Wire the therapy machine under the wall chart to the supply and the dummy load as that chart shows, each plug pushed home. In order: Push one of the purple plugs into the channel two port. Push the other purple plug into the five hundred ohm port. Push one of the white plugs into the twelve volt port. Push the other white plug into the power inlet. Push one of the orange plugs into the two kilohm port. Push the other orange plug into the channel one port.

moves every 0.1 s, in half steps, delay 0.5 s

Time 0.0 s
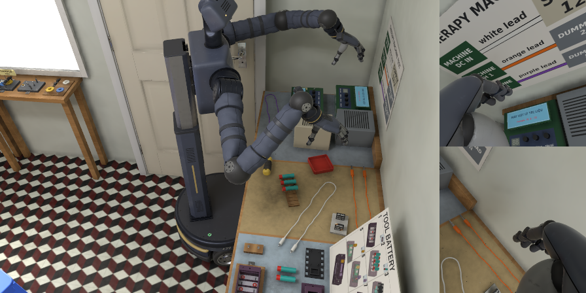C543 R576747509500600500599500512096t515488623i521606624m504606625r487607622l472604602e497752483 L620738622500600500401500488096t515512623i521394624m504394625r487393622l472396602e560719686

hold
B498500498
B491500494
B482500488
B473500481
B465501475
R492498498 L493496497 B457501469
B450502466
B444502462
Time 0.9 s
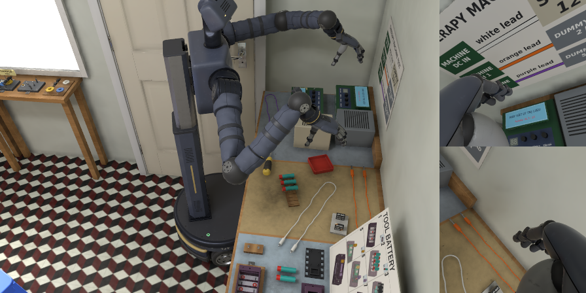C543 R573747508499600500599501511096t515488623i521606624m504606625r487607622l472604602e495751483 L619739620500600500401500489096t515512623i521394624m504394625r487393622l472396602e558719685

R496498501 B439502460
B436502457
B433503454
R498498501 L498498501 B431503452
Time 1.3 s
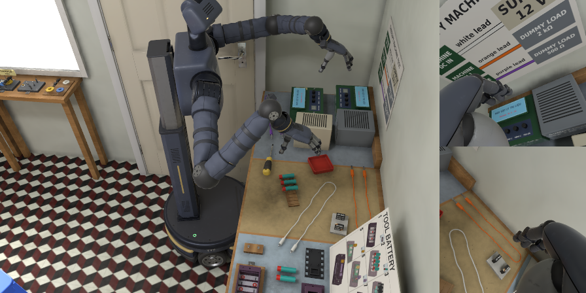C543 R547747498500600500600500503096t515488623i521606624m504606625r487607622l472604602e470752480 L601739606500600500400500497096t515512623i521394624m504394625r487393622l472396602e548719677

B431503454
B432503455
B434503456
B438503458
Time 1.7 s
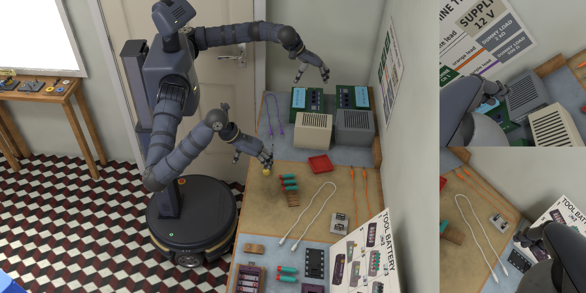C543 R503747487500600500600500490096t515488623i521606624m504606625r487607622l472604602e427752479 L572738588500600500401500510096t515512623i521394624m504394625r487393622l472396602e529719665

B443502462
B448502466
B454502469
B462501474
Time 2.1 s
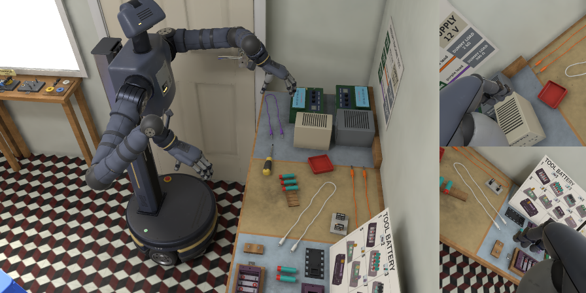C543 R454747482500600500597500476096t515488623i521606624m504606625r487607622l472604602e377752485 L536738571500600500403500524096t515512623i521394624m504394625r487393622l472396602e505719654

B470501481
R507502500 B478501486
R509502499 L508504502 B487501492
B497501497
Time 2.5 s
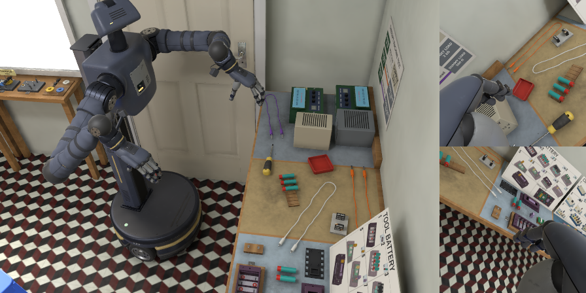C543 R413747483500600500593500464096t515488623i521606624m504606625r487607622l472604602e337752495 L505738562500600500407500536096t515512623i521394624m504394625r487393622l472396602e484719647

B507501493
B518500484
B528500473
R502502496 L502504492 B537499464
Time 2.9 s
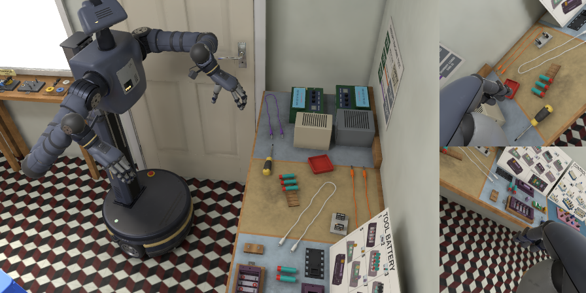C543 R394747486500600500591500459096t515488623i521606624m504606625r487607622l472604602e315752503 L490738559500600500409500541096t515512623i521394624m504394625r487393622l472396602e472719645

R501502497 B546498457
B554498451
B559497448
B563497444
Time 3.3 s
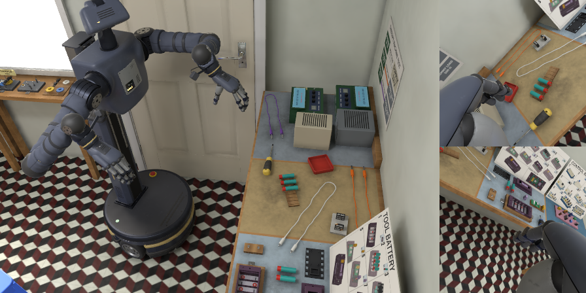C543 R395747483500600500590500457096t515488623i521606624m504606625r487607622l472604602e315752503 L493738555500600500410500543096t515512623i521394624m504394625r487393622l472396602e475719642

R499502498 L499500498 B566496443
B567496442
B565496443
B562496447
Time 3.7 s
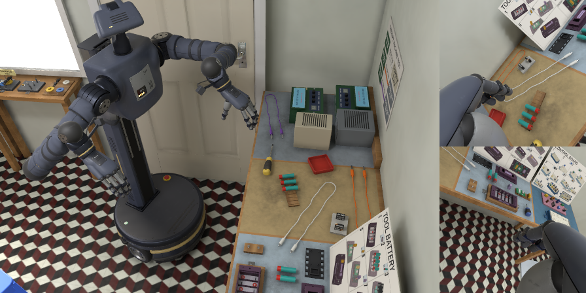C543 R394747470500600500584500446096t515488623i521606624m504606625r487607622l472604602e317752500 L500738527500600500416500554096t515512623i521394624m504394625r487393622l472396602e492719619

R498498501 B558497451
B552497458
B544498464
B536498471
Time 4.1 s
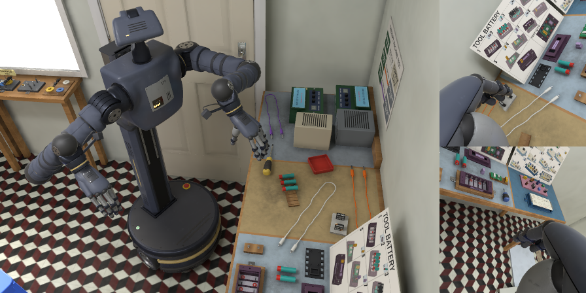C543 R391747451500600500573500432096t515488623i521606624m504606625r487607622l472604602e320752495 L506738490500600500427500568096t515512623i521394624m504394625r487393622l472396602e513719582

L499496506 B526499479
R499498506 B515499489
R502498506 L501496509
R502496506
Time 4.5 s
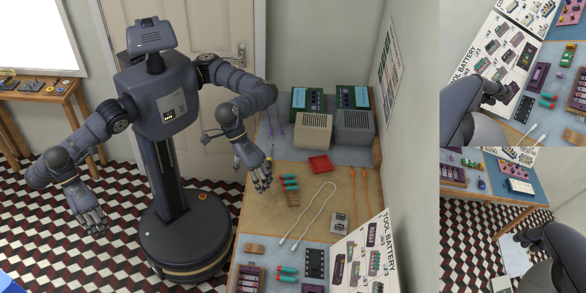C543 R385747436500600500563500422096t515488623i521606624m504606625r487607622l472604602e322752490 L505739458500600500438500578096t515512623i521394624m504394625r487393622l472396602e526719547

hold
hold
hold
hold
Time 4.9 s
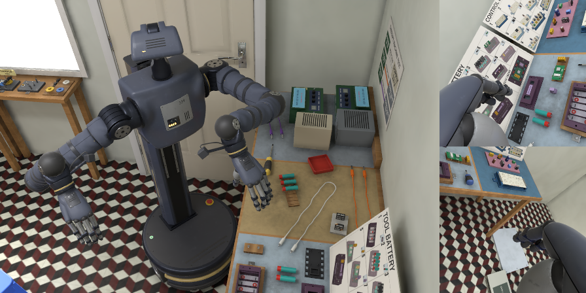C543 R383747430500600500558500419096t515488623i521606624m504606625r487607622l472604602e323752488 L504739445500600500442500581096t515512623i521394624m504394625r487393622l472396602e530719530

L500500500
hold
hold
hold
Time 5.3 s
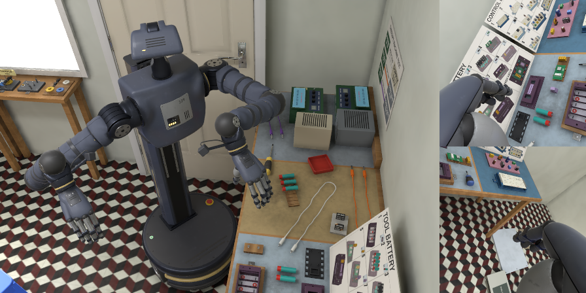C543 R384747431500600500558500419096t515488623i521606624m504606625r487607622l472604602e323751487 L504738447500600500442500581096t515512623i521394624m504394625r487393622l472396602e531719530

R500498500 L500498500
R500486500e500488500 L500486500e500488500
R501470502e500470500 L501470502e500470500
R501456502e499458498 L501456502e500458500
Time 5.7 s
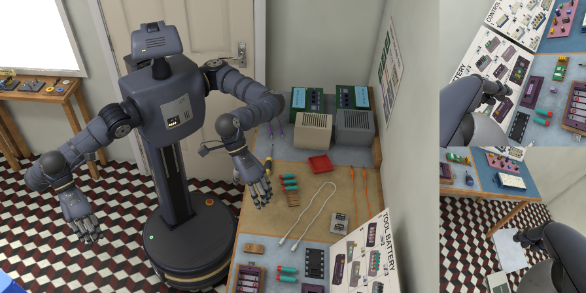C543 R383747431500600500558500419096t515488623i521606624m504606625r487607622l472604602e323751487 L504738446500600500442500581096t515512623i521394624m504394625r487393622l472396602e530719530

R501450502e499454496 L501450502e497456499
R500456500e501458497 L500456500e499460498
R500462500e501462502 L500462500e500462500
R500472500e500468507 L500472500e503464501
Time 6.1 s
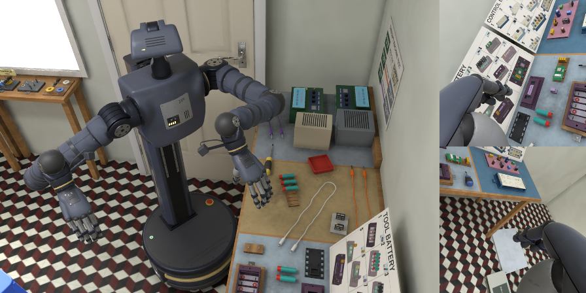C543 R383745431500600500558500419096t515488623i521606624m504606625r487607622l472604602e323750487 L503736446500600500442500581096t515512623i521394624m504394625r487393622l472396602e530718530

R500486500 L500486500
hold
R500500500
L500498500
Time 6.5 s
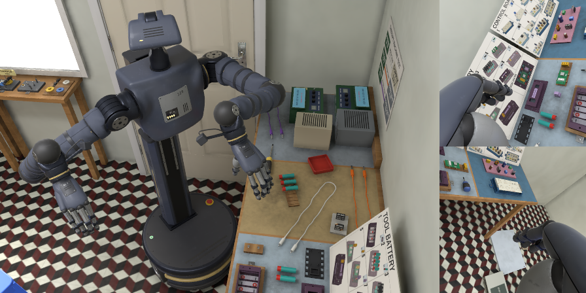C543 R384735431500600500558500419096t515488623i521606624m504606625r487607622l472604602e323741487 L504726446500600500442500581096t515512623i521394624m504394625r487393622l472396602e530709530

hold
hold
L505502511
L512506521501498502500
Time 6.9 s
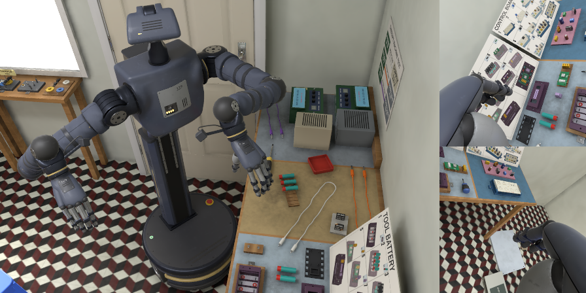C543 R384732431500600500558500419096t515488623i521606624m504606625r487607622l472604602e323737487 L504724446500600500442500581096t515512623i521394624m504394625r487393622l472396602e530704530

L520510537502496503500e532494527
L528516553502494503500e548492543
L539522577503492505500e558508555
L548528598506490508500
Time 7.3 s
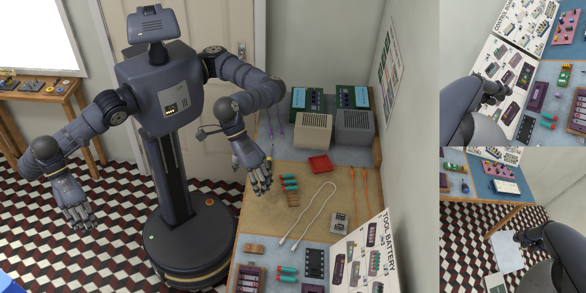C543 R383732431500600500558500419096t515488623i521606624m504606625r487607622l472604602e323737487 L504723446500600500442500581096t515512623i521394624m504394625r487393622l472396602e531704530

L552530605506490508500e565524580
L553530606507490507500e563506592
L553530606507490507500e558510598
L552530607507490507500e551520603
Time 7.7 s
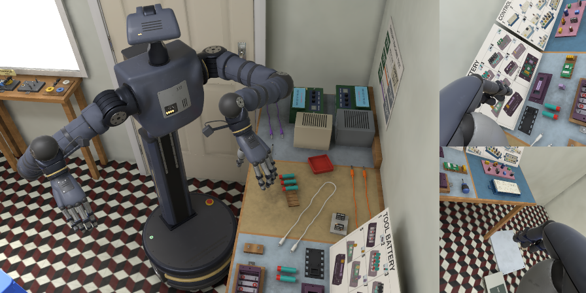C543 R383732431500600500558500419096t515488623i521606624m504606625r487607622l472604602e323737487 L508726456498600501439498579096t515512623i521394624m504394625r487393622l472396602e538704536

L552532607507490507500e542526604
L553530606507490507500e534518609
L553532606507488507500
L553532606506488508500
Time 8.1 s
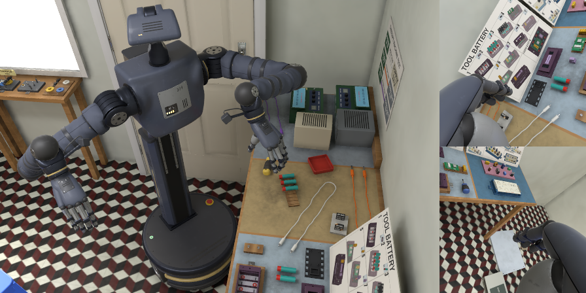C543 R384732431500600500558500419096t515488623i521606624m504606625r487607622l472604602e323737487 L519733479492600504433492574096t515512623i521394624m504394625r487393622l472396602e552708554

L552530605506490508500
L551530606507490507500
L552530607507490507500
L553532606506490508500
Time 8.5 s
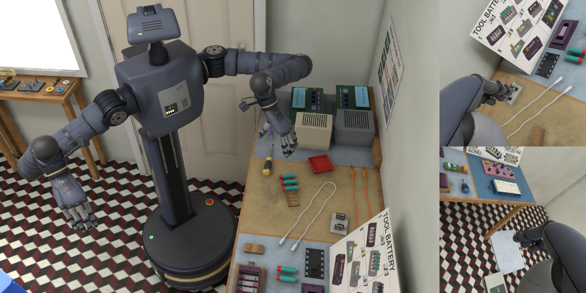C543 R384732431500600500558500419096t515488623i521606624m504606625r487607622l472604602e323737487 L531740503486599507428485568096t515512623i521394624m504394625r487393622l472396602e561713577

L552532605506490508500
L552530605506490506500
L551530606506488506500
L551530606506488508500
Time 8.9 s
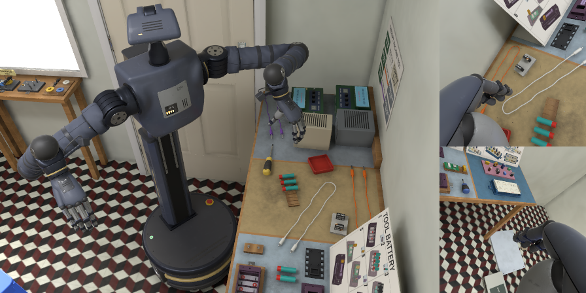C543 R384732431500600500558500419096t515488623i521606624m504606625r487607622l472604602e323737487 L542747526480597510424478561096t515512623i521394624m504394625r487393622l472396602e563716605

L552530605504490507500
L553532606504490507500
L553532606506488506500
L553532606506488506500e444480546
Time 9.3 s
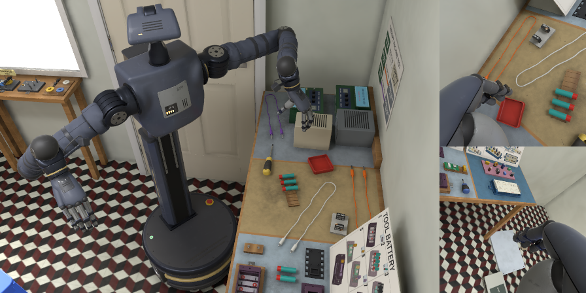C543 R384732431500600500558500419096t515488623i521606624m504606625r487607622l472604602e323737487 L553754550474596512421472554096t515512623i521394624m504394625r487393622l472396602e554713634

L552532605506490508500
L552532605506490508500
L552532607506490506500
L551530606506488506500
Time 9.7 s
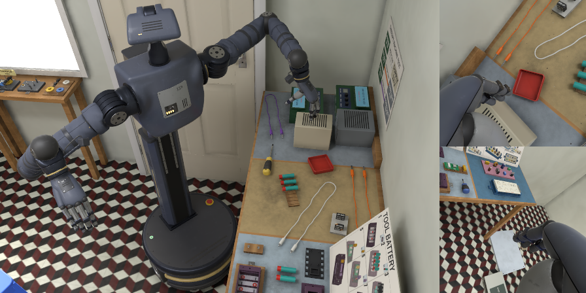C543 R383732431500600500558500419096t515488623i521606624m504606625r487607622l472604602e323737487 L564761573467594513418465546096t515512623i521394624m504394625r487393622l472396602e538706654

L552534605507486507500e492502506
L554538603508484512500
L553544599507484510500
L551552598506486508500
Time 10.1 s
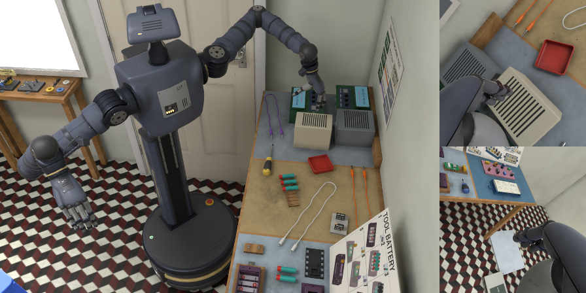C543 R384732431500600500558500419096t515488623i521606624m504606625r487607622l472604602e323737487 L576768596461591513417458538096t515512623i521394624m504394625r487393622l472396602e528701663

L548558591506488508500
L544558581506488508500
L535550563504488507500
L526536543503492505500
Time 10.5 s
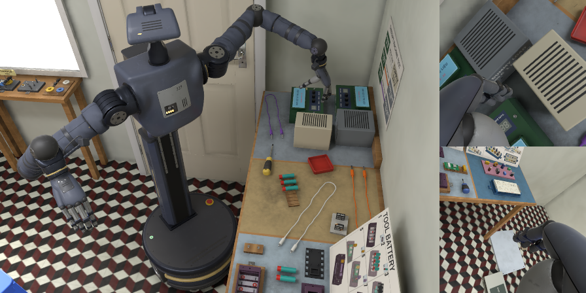C543 R383732431500600500558500419096t515488623i521606624m504606625r487607622l472604602e323737487 L587776620452587513417451527096t515512623i521394624m504394625r487393622l472396602e525701664

L513518520501496502500
L503504505
hold
hold
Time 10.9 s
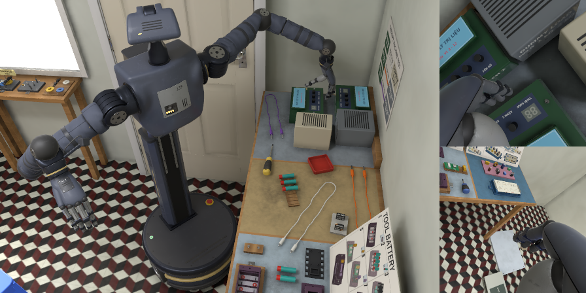C543 R383732431500600500558500419096t515488623i521606624m504606625r487607622l472604602e323737487 L596788639445583510419444517096t515512623i521394624m504394625r487393622l472396602e532704660

L504520509502502499500
L508540516502504499500
L508552512
L503554505500502500500
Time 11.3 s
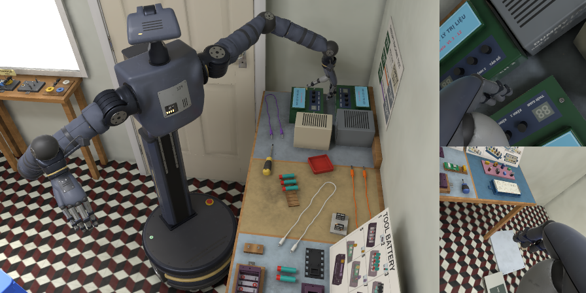C543 R384732431500600500558500419096t515488623i521606624m504606625r487607622l472604602e323737487 L599792643443582509419443514096t515512623i521394624m504394625r487393622l472396602e536706657

L498552501
L494548502
L488532503
L480514506
